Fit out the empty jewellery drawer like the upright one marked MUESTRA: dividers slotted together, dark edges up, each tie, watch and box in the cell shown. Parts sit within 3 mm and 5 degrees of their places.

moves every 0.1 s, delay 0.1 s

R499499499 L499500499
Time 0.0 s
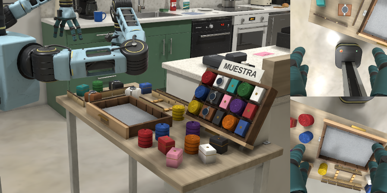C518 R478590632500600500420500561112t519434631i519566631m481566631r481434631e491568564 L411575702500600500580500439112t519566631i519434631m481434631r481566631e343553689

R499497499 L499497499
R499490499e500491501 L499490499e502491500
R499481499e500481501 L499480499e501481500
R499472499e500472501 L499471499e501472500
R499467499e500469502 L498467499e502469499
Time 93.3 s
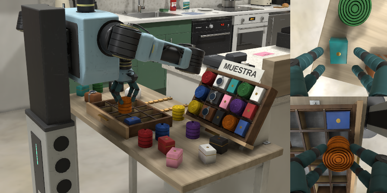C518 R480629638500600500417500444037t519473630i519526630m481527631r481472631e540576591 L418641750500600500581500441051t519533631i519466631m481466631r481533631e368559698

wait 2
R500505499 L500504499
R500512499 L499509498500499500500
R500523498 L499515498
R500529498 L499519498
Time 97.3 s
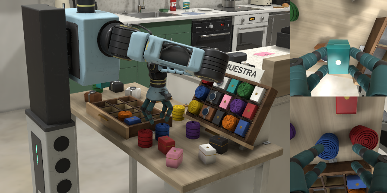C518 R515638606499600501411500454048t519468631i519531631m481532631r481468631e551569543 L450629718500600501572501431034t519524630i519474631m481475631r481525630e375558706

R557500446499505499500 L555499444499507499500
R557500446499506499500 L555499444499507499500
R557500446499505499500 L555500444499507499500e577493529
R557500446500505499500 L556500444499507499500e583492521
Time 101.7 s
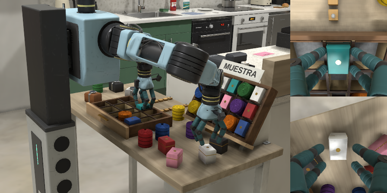C518 R556641567500600500406500466048t519468631i519531631m481532631r481468631e528557501 L500646669499600501555501417041t519528630i519471631m481471631r481528630e447562716

Lm500496500r500505501
hold
hold
L499495500t500500501
L499486500
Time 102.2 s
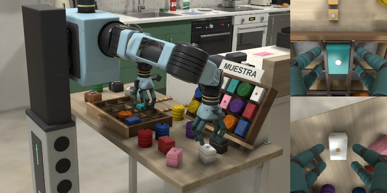C518 R556641567500600500406500466048t519468631i519531631m481532631r481468631e528557501 L500646669499600501555501417060t519538630i519462631m481462631r481539631e447562716

L497480507500503500500
L495479518500507500500
L491484535500513500500
L488489553499520500500e462488512
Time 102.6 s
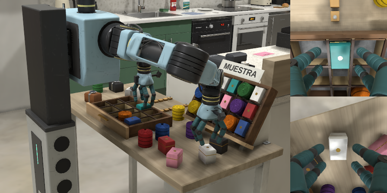C518 R557641567499600500406500466048t519468631i519531631m481532631r481468631e528557501 L499641671499600501553501415060t519539631i519462631m481462631r481539631e445560717

L484494567499526500500e454488512
L482497575500529499500
L481499578500530499500
L481499579500530500500
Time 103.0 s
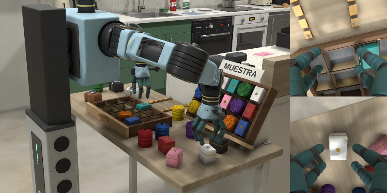C518 R556641567499600500406500466048t519468631i519531631m481532631r481468631e528557502 L495639690500600500530500405060t519538631i519462631m481462631r481539631e431556721

L481500579500531500500
L482500579500531500500
L483501575501530500500
L484502568501527500500
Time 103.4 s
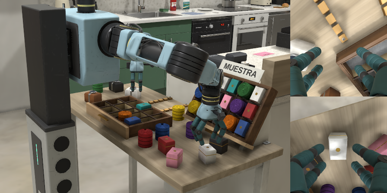C518 R556641567500600500406500466048t519468631i519531631m481532631r481468631e528557502 L490639716500600499496499400060t519538631i519462631m481462631r481539631e418556722

L486504555501522500500
L490506541501516500500
L494506525501510500500
L497504513
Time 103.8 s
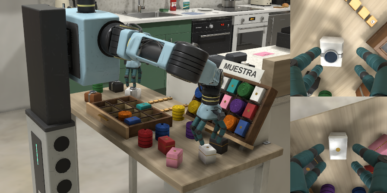C518 R556641567500600500406500466048t519468631i519531631m481532631r481468631e528557502 L486640736500600499470499405060t519538631i519462631m481462631r481539631e416557722

hold
hold
hold
hold
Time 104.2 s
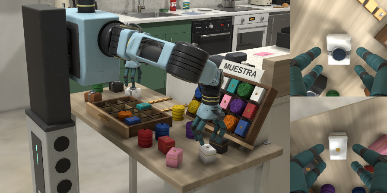C518 R556641567500600500406500466048t519468631i519531631m481532631r481468631e528557502 L485641740500600499466499406060t519538631i519462631m481462631r481539631e416557722

hold
hold
L500499498
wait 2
L499500499500501500500
hold
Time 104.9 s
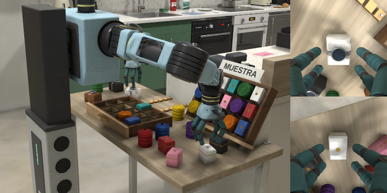C518 R556641567500600500406500466048t519468631i519531631m481532631r481468631e528557502 L485641739500600500466500406060t519538631i519462631m481462631r481539631e416557722

hold
hold
L499504499t500502500i500497500m500498500r500502500
L499509499e504500500
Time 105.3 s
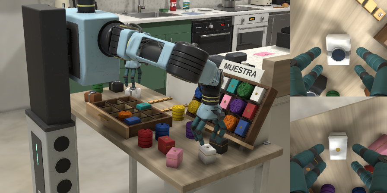C518 R556641567500600500406500466048t519468631i519531631m481532631r481468631e528557502 L485641739500600499465499406060t519538631i519462631m481462631r481539631e416557722

L499517499i500498500m500498500e506502500
L499521500e508504500
L499521500m500499500
L499516500
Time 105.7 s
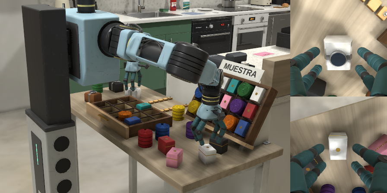C518 R556641567500600500406500466048t519468631i519531631m481532631r481468631e528557502 L485647739500600499465499406064t519540631i519460631m481460631r481540631e418558722

L499510500
hold
hold
hold
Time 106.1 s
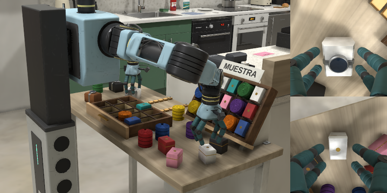C518 R556641567500600500406500466048t519468631i519531631m481532631r481468631e528558501 L485650739500600499465499406064t519540631i519460631m481460631r481540631e419559722

Lt500495500i500505500m500505500r500495500
Lt500490500r500490500
Lt500495500i500505500m500505500
Lt500495500i500505500m500505500r500495500
Lt500501500i500505500m500505500r500497500
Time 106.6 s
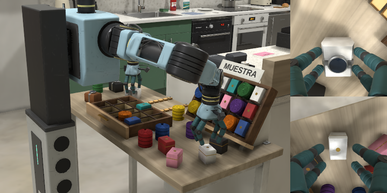C518 R556641567500600500406500466048t519468631i519531631m481532631r481468631e528558501 L485650739500600499465499406052t519533632i519465631m481465631r481533632e419560722

Lt500499500i500501500m500501500r500498500
Lt500488497i500517497m500517497r500481496
Lt500476493i500534489m500534489r500465487
L499498499t500470489i500544481m500544481r500456479
L499490499t500477493i500538486m500538486r500463485
L500478497t500483496i500530491m500530491r500471490
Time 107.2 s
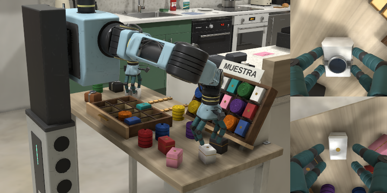C518 R556641567500600500406500466048t519468631i519531631m481532631r481468631e528558501 L485650739500600499465499406046t519529630i519467631m481467631r481530631e419560722

L500462490501502499500t500487497i500524494m500524494r500477493
L501451480500506500500t500490498i500520495m500520495r500481495
L503451462500512500500t500491498i500517496m500517496r500484496
L505460445500518500500t500492499i500516497m500516497r500484497
